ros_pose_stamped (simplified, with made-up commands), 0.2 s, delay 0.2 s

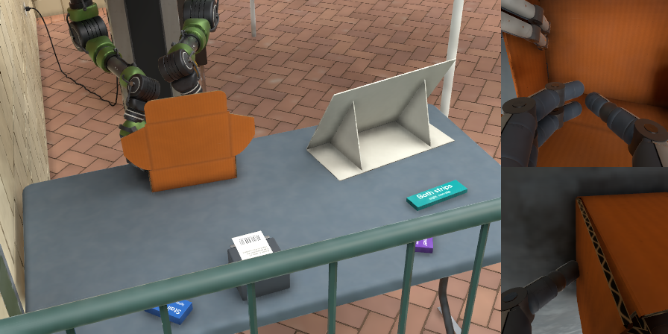R 534 -119 762, 42 18 -89, -5 98 17, 3, tips 0 -11 143, 12 9 144, -12 8 146. L 588 -4 860, 1 -29 -96, 13 95 -29, 2, tips 0 9 145, 12 -9 147, -12 -9 147. Base. Camera 2211 -247 1876, -80 21 -57, 29 96 -5
right_pose: {position: {x: 0.5344, y: -0.1187, z: 0.7623}, orientation: {x: -0.009, y: 0.973, z: 0.088, w: 0.215}}
right_gripper: {position: 0.0028}
right_thumb: {thumb_x: 0.0000, thumb_y: -0.0114, thumb_z: 0.1426}
right_index: {index_x: 0.0115, index_y: 0.0092, index_z: 0.1440}
right_middle: {middle_x: -0.0115, middle_y: 0.0077, middle_z: 0.1458}
left_pose: {position: {x: 0.5876, y: -0.0043, z: 0.8595}, orientation: {x: 0.064, y: 0.987, z: -0.148, w: 0.016}}
left_gripper: {position: 0.0016}
left_thumb: {thumb_x: 0.0000, thumb_y: 0.0094, thumb_z: 0.1455}
left_index: {index_x: 0.0115, index_y: -0.0091, index_z: 0.1466}
left_middle: {middle_x: -0.0115, middle_y: -0.0093, middle_z: 0.1466}
base: {forward: 0.0000, left: 0.0000, turn_left: 0.000}

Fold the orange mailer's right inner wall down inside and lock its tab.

right_pose: {position: {x: 0.5337, y: -0.1191, z: 0.7587}, orientation: {x: -0.009, y: 0.973, z: 0.090, w: 0.213}}
right_gripper: {position: 0.0000}
right_thumb: {thumb_x: 0.0000, thumb_y: 0.0096, thumb_z: 0.1325}
right_index: {index_x: 0.0115, index_y: -0.0117, index_z: 0.1321}
right_middle: {middle_x: -0.0115, middle_y: -0.0142, middle_z: 0.1339}
left_pose: {position: {x: 0.5818, y: -0.1045, z: 0.8505}, orientation: {x: 0.063, y: 0.986, z: -0.155, w: -0.013}}
left_gripper: {position: 0.0000}
left_thumb: {thumb_x: 0.0000, thumb_y: -0.0064, thumb_z: 0.1385}
left_index: {index_x: 0.0115, index_y: 0.0037, index_z: 0.1417}
left_middle: {middle_x: -0.0115, middle_y: 0.0036, middle_z: 0.1417}
base: {forward: 0.0000, left: -0.0001, turn_left: 0.000}
